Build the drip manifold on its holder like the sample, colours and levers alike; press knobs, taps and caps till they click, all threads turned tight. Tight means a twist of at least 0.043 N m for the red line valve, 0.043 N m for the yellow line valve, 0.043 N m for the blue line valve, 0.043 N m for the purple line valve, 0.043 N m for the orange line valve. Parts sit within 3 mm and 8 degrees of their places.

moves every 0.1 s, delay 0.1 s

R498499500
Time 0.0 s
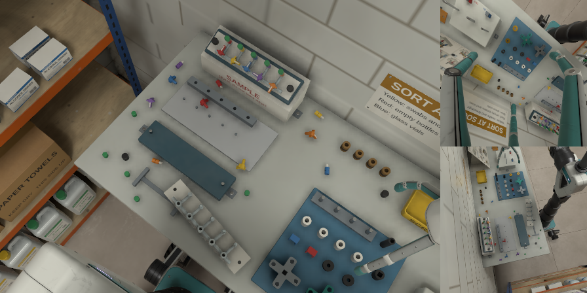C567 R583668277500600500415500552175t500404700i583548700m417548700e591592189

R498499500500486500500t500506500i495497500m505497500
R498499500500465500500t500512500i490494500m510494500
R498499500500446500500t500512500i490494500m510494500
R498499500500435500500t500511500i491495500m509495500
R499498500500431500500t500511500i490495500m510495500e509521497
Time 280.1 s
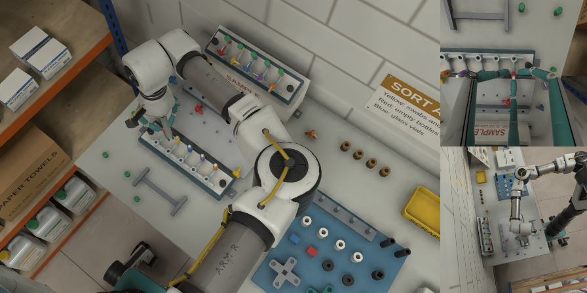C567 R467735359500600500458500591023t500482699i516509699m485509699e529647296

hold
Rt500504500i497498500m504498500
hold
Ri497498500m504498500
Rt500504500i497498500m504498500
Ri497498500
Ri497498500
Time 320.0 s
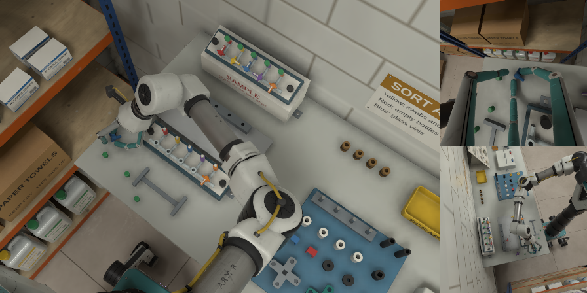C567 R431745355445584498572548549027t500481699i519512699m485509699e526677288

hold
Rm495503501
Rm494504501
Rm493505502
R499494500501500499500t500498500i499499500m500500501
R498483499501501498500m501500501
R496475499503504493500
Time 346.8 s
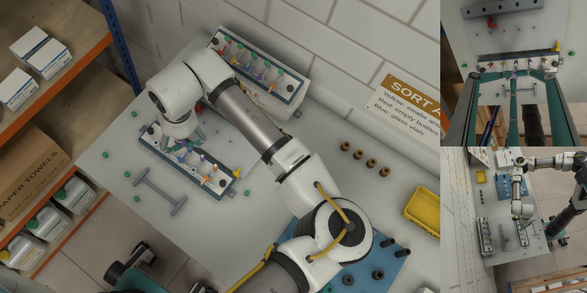C567 R482723340496600502518503402008t500490698i510506698m492504698e548656275

R513526479487526502500
R507520487492516501500
hold
hold
R499500499
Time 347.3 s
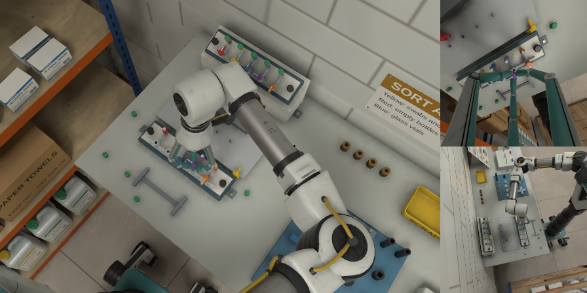C567 R487731333492599490489489401008t500490698i510506698m492504698e549660272

hold
hold
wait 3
R499502500498501501500
R499506501496502502500i481488491m517492493
R499507501
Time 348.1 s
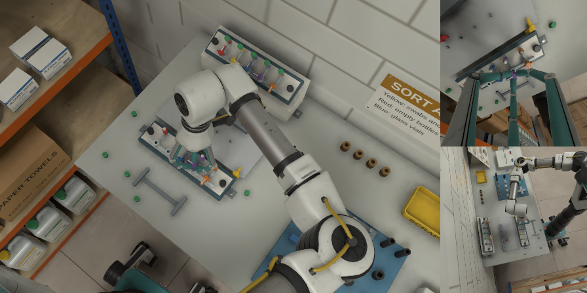C567 R487732333491599488488487402008t500490698i510506698m492504698e549661272

R499505501498501502500
R499502500
R500501500
R501500501
R500500501501500499500
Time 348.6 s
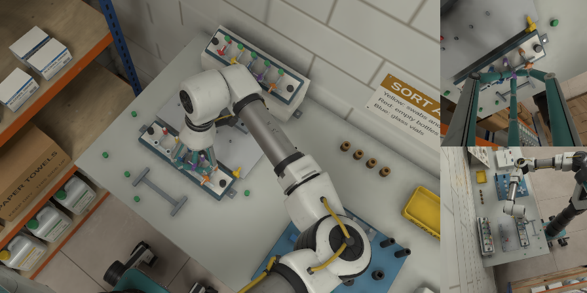C567 R488734333489598486488485402008t500489698i510506698m492504698e548662272

R497500499503500494500
R494500497505500489500
R492502496507500486500e497489509
R491503496508500485500
R493504497506500489500
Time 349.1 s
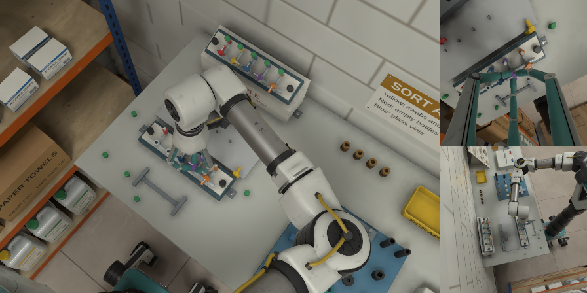C567 R487735333502600493486494401008t500489698i510506698m492504698e547659275

R495504498
R498503499
hold
hold
hold
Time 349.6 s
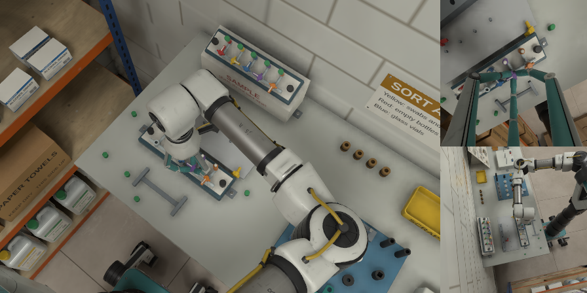C567 R487736333508600496486497401008t500489698i510506698m492504698e546659276

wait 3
Rt500520492i470482484m527486487
R498500500t500528488i461477477m536481480
R498502500t500528487i460477476m536481479
R498505500t500528487m536481479
R498507500
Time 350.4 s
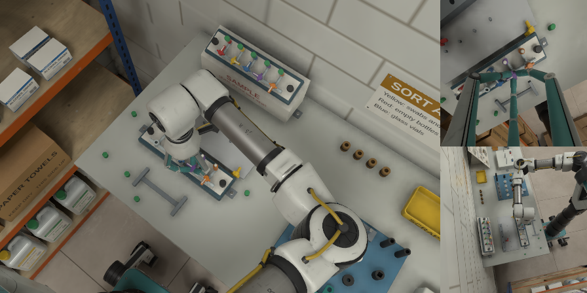C567 R486737333507600496486497401007t500490697i510506698m493504698e546659276

R498508499500499500500t500527488
R499511499
R499513499
Rt500528488i461478478m535479479
R499512500
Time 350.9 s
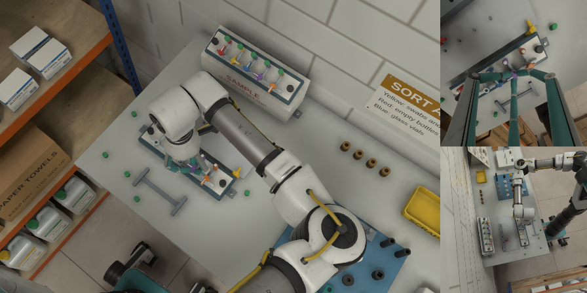C567 R486737333507600497487498401006t500491696i511506698m494504697e546660276

hold
hold
R499507499
R499503499
R499499499
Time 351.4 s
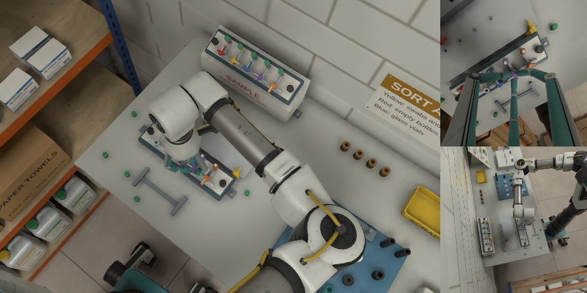C567 R486737333508600496487497401006t500491697i511506698m494504697e546660276

R499496499
R499495499
hold
Rt500521491i469482484m527484485
Rt500522491i468482484m528484485
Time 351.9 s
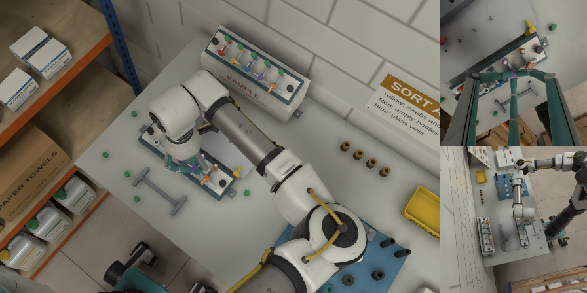C567 R486737333507600496487497401007t500491697i511506698m494504697e546659276

Rt500525489i465480481m532481482
Rt500529487i461478478m536479478
hold
hold
Rt500528487
hold
hold
R498495500
R498494500
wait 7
Rt500515495i479488491m519489491
Rt500499500i500500501m500500501
Ri501500500m499500500
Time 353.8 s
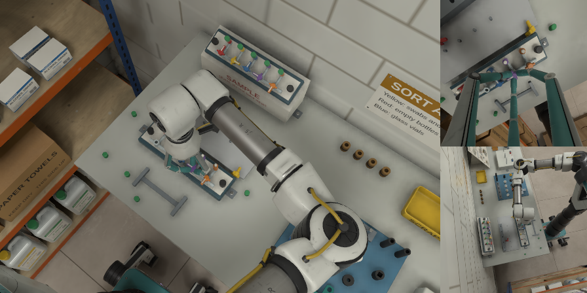C567 R486736333507600496487497401008t500490697i511506699m493504698e546659276

Rt500499499i501501499m499500499
Rt500498500i501500499m499500499
Rt500498500i501500499m499501499
R499500499m499501500
Rt500501500
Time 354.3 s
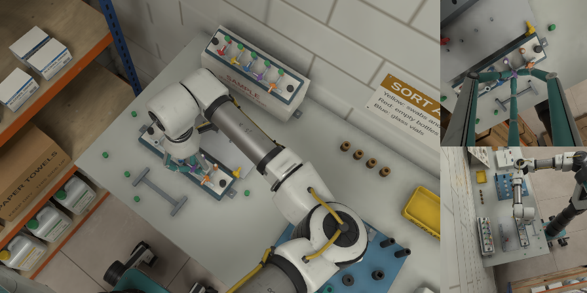C567 R486735333507600496487497401014t500488697i514508699m491506698e546659276

Rt500501500m498501500
Rt500497501i501501500m495503501
hold
Rt500496501m496502501
Rt500497501i501501501m498501501
hold
R499496499
R502484499501497499500t500499501m499500500
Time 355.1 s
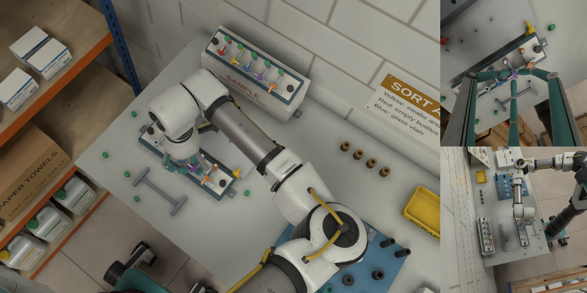C567 R486736333507600496487497401023t500482699i516509699m485509699e546659276

R506472497502493498500
R518469493505483495500
R531476489508474491500
R540490486509466488500
R543504484509464486500
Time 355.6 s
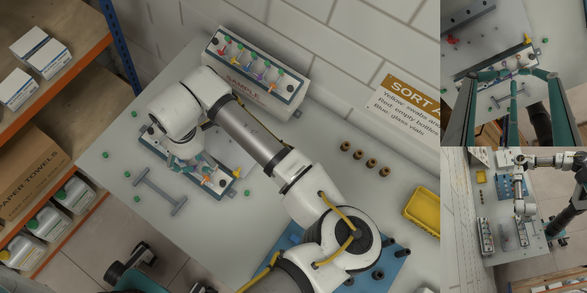C567 R494727331514599505507504400024t500482700i516509700m484509699e553651269

R542519485508464484500
R538528487507468485500
R526523491504478489500
R512513495502488494500
hold
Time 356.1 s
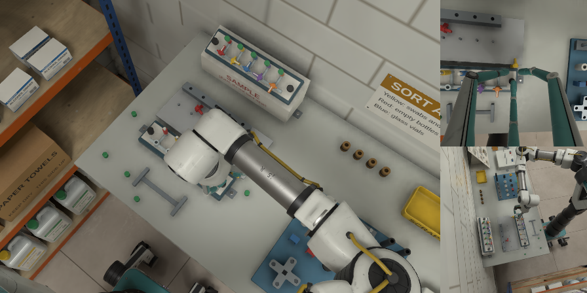C567 R511734327526594524551508414024t500482700i516509700m484509699e560650256

hold
hold
R499499499
hold
hold
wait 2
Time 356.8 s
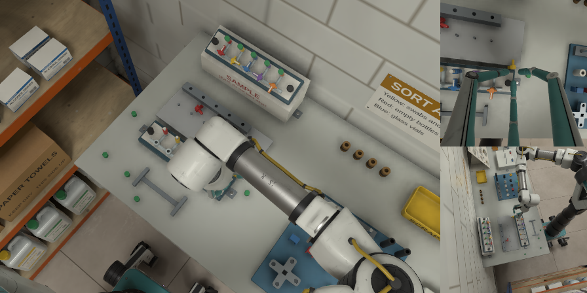C567 R511735327526593524552508415024t500482700i516509700m484509699e560650255

hold
R499495501498489496500t500498500i502501500m498501500
R500491502496478493500
R500490503494469491500
R501493504493466490500
R501497503493465490500e502485498
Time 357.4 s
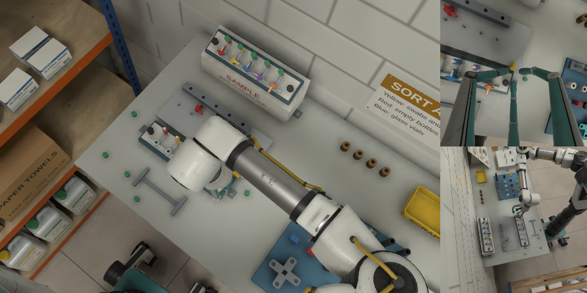C567 R512732328527593527575498433028t500480700i518511700m482510699e561646256

R501499503493465489500
R500501503493465489500
R500502503493466488500
R500506504493466488500
R501510503494468488500
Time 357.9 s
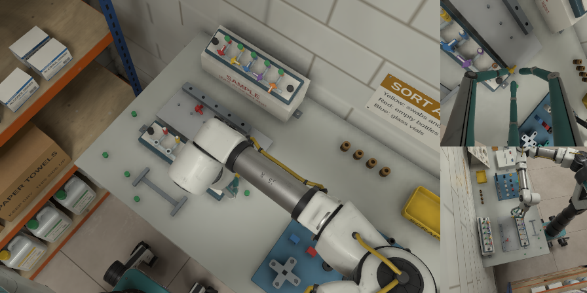C567 R513733330527591531595479478029t500480700i518511700m482510699e561641257

R500508502495477492500
hold
R499501500499495498500
R498500500e501496499
hold
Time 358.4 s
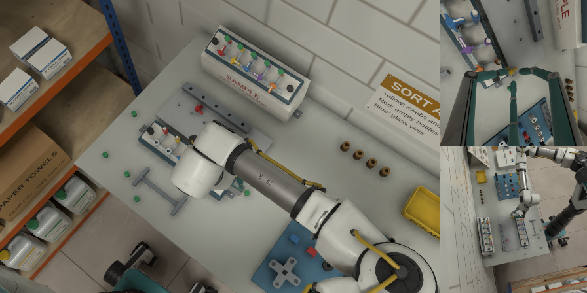C567 R513736331527590533596471499029t500480700i518511700m482510699e560640257

hold
hold
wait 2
Ri493496498
hold
Ri493496498
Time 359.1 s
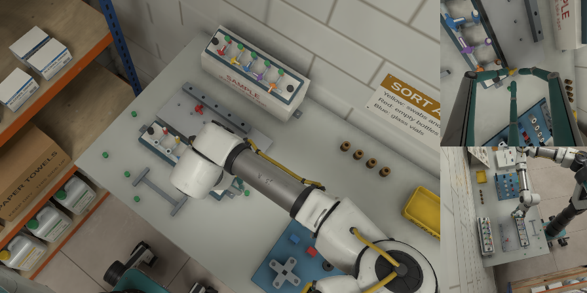C567 R513736331528590533596471499025t500480700i513508698m482510699e560639258

Ri493496497
Ri493496497
Ri493496497
Ri493496497
Ri493496497
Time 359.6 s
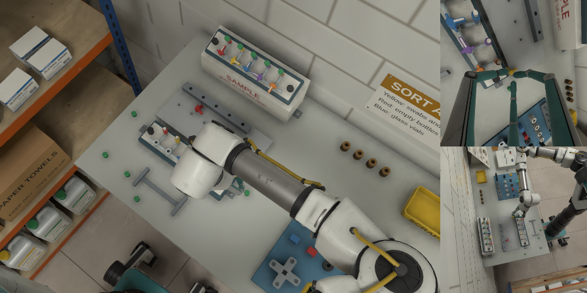C567 R513736331528590533596471499017t500480700i503502694m482510699e560639258

Ri493496497
Ri493496497
Ri493496496
Ri494496496
Ri494496496
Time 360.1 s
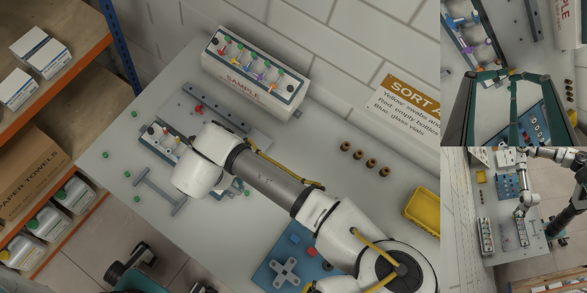C567 R513736331528590533596471499021t500480700i492496689m482510699e560639258

Ri494497496
R500502501i495497497
R502507502500501501500i497498497
R503512504i498499497
R503513504
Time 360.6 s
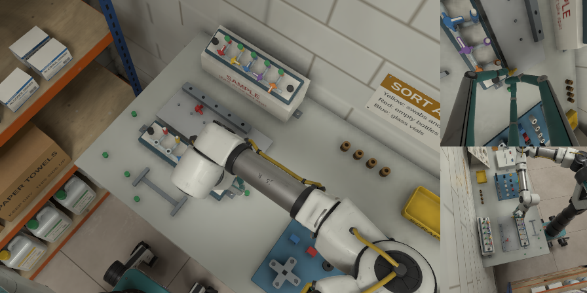C567 R514738331527590533596472498026t500480700i486491683m482510699e560641258

R502511504i498499498
Ri499499499
R500502501
hold
hold
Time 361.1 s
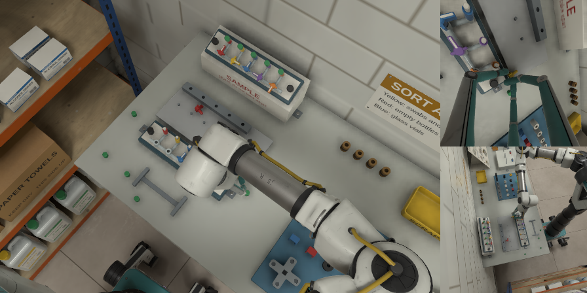C567 R515741333527590533596472498026t500480699i484491682m482510699e560642258

hold
Rt500502500m503499501
Rt500502501
Rt500502501m503498501
Rt500501501m504497500
Rm505497499
Rt500501500m505497499
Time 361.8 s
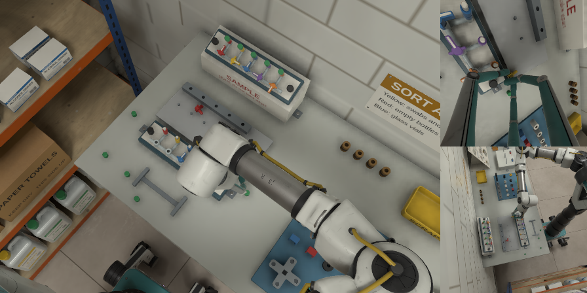C567 R515741333527590533596472498021t500483700i484491682m487507700e560642258

hold
Rt500501501
hold
hold
hold
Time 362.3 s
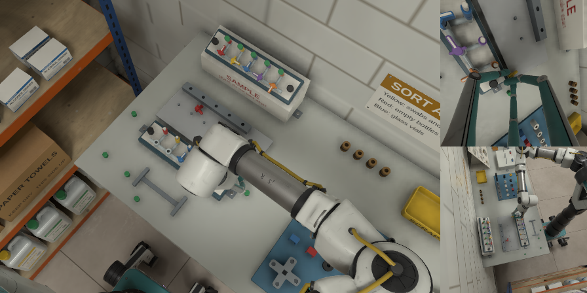C567 R515741333527590533596472498018t500484701i484491682m491505699e560642258

Rt500501500
hold
hold
R498494500
R498488500t500501500
R498484500
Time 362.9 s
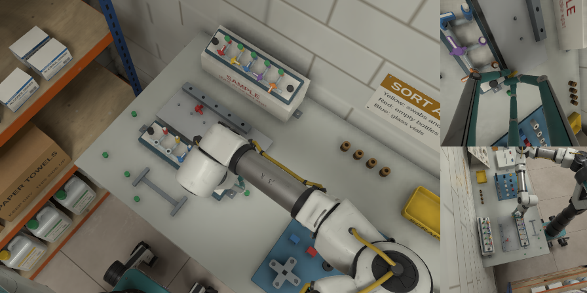C567 R515740333527590533596472498017t500485701i484491682m491505699e560641258

R499483499
R499487499
hold
hold
hold
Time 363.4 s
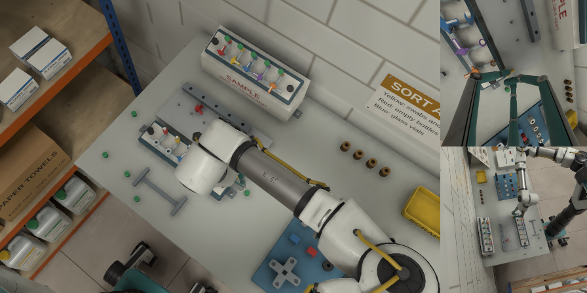C567 R515735333527590533596472498016t500486701i484491682m491505699e561639257

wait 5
R498490500
R498481500
R498481500
hold
hold
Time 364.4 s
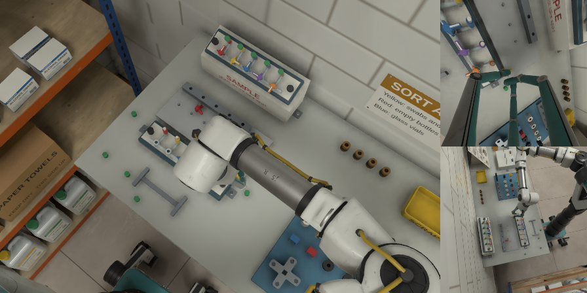C567 R514731333527590533596472498016t500486701i484491682m491505699e561637256

hold
hold
R503506505490500507500t500499498i529517518m496503500
R507512511481499515500t500497498i531518518m494504500
R511518517474499521500
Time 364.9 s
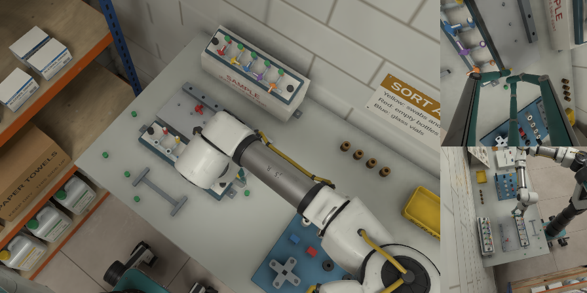C567 R515732333522595525597478501012t500485700i506503697m487507699e561637257

R511518518474499523500
R507512514481499518500t500499500
hold
hold
hold
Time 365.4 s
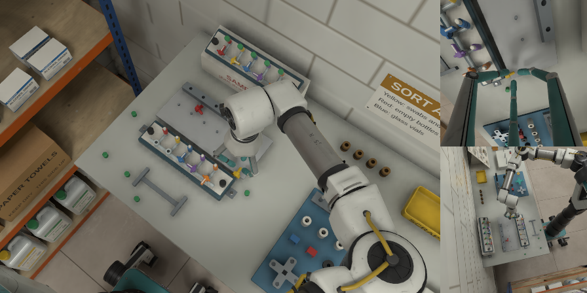C567 R517738336500600500600500505023t500482700i515508699m485509699e558642261

hold
hold
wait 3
R501506500498502503500
R502513500495503505500
R502518500495503505500
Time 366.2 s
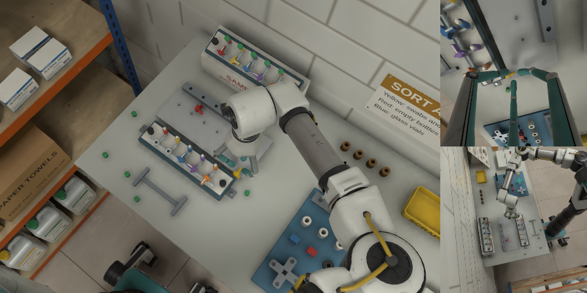C567 R517740336498600498600502503023t500482700i515508699m485509699e558644262

R501517500
R499511500
R499505500
hold
hold
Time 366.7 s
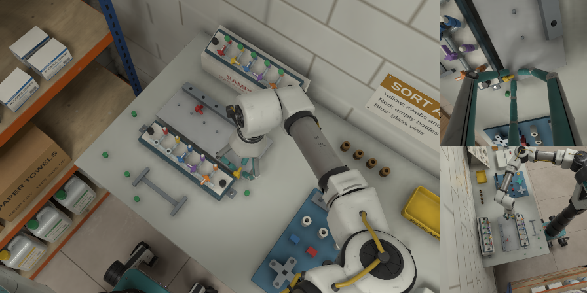C567 R518744336495600495600505501023t500482700i515508699m485509699e557647263

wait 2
Rt500503501m503498501
hold
Rt500503501m503498501
Rt500505499m505497499
Rt500506499m505497499
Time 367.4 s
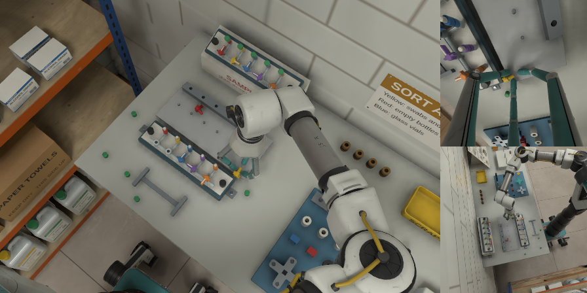C567 R518745336495600495600505502017t500486700i515508699m488507700e557647263

hold
Rt500503500
Rt500504499m504497499
Rt500505499m505496499
Rt500506499
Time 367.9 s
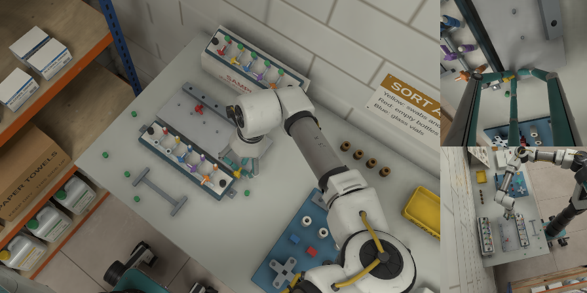C567 R518745336495600495600505502012t500490700i515508699m491506700e557647263

Rt500506498m505495498
Rm505494498
Rt500503498m504492497
hold
R501493499500499501500
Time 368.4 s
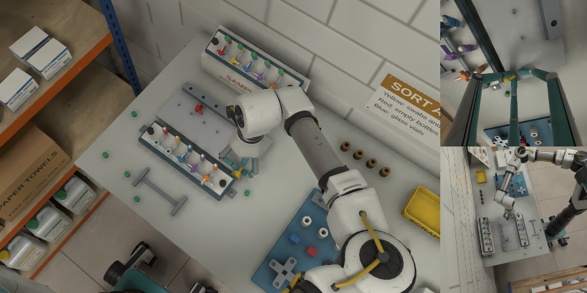C567 R518745336495600495600505502012t500491699i515508699m491506700e557647263

R505483497500496503500
R516480494501489506500
R528486490502481511500
R539494487503474515500
R544500486504471518500
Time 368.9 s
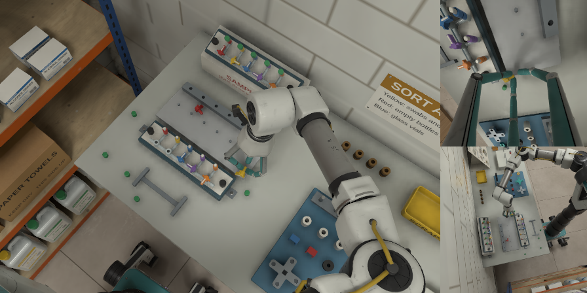C567 R525740334485599495597515520012t500491699i515508699m491505700e561646255

R545503486505471518500
R542507487506472518500
R532512489506478514500
R519516493504486509500
R507515497
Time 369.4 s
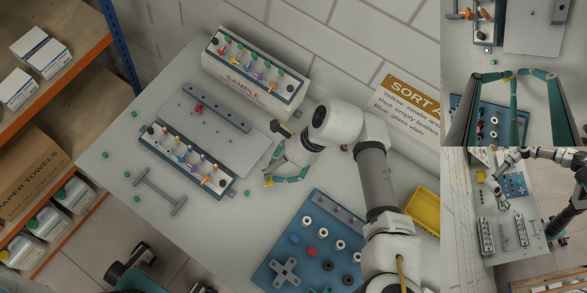C567 R539742329466594492579533551012t500491699i515508699m491505700e562653248

hold
R499504500501499499500
hold
hold
hold
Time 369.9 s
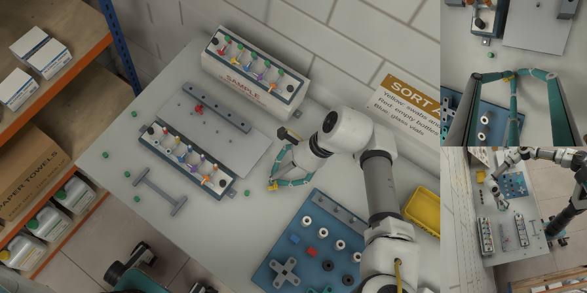C567 R540746329465593492577533555012t500491699i515508699m491505700e562655248

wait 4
R498499499
hold
R498500500
hold
hold
hold
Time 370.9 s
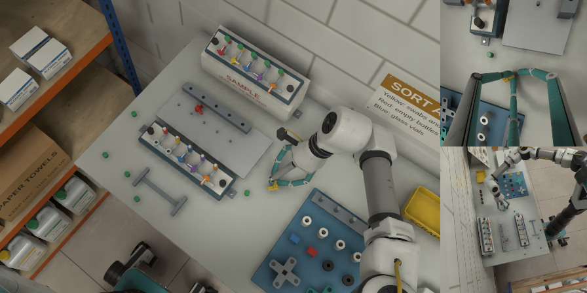C567 R540746329465593493577533555012t500491699i515508699m491505700e562655248

hold
Rt500497499m497502499
hold
hold
Rt500496500m495503500
Rt500494501
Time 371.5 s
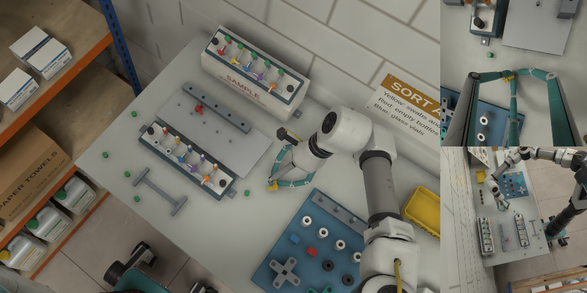C567 R540746329465593493577533555018t500486699i515508699m487507699e562655248

Rm496502501
Rm496502502
R499499499
Rm497502502
Rm496503502
hold
Rm495504501
Rm494505501
hold
R498493499500502499500t500501500m500500501
R498480498501505497500m501500500e506485489
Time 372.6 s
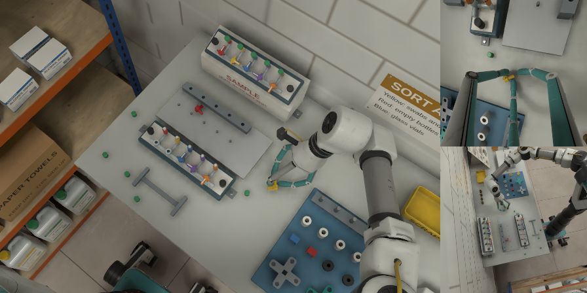C567 R540746329465593493577533555023t500482699i515508699m485509699e562654248

R496472495504512492500e510480475
R494472491508520486500e513475460
R492480487513528482500
R491487487516532481500
R490492487519534482500
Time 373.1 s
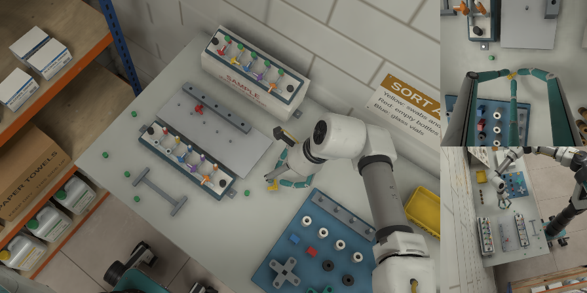C567 R540738327481598509592514536021t500483699i515508699m486509699e567645233

R490495488521534485500
R490498487524533487500
R491500487526532489500
R491504488528532490500
R491508489529531492500
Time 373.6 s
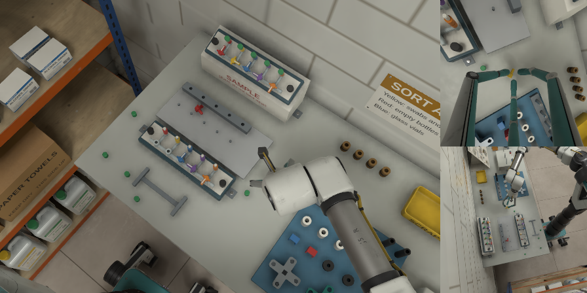C567 R540737324513590541599490490021t500483699i515508699m486509699e568645218

R492507492526525495500
R495503496518515497500
hold
hold
hold
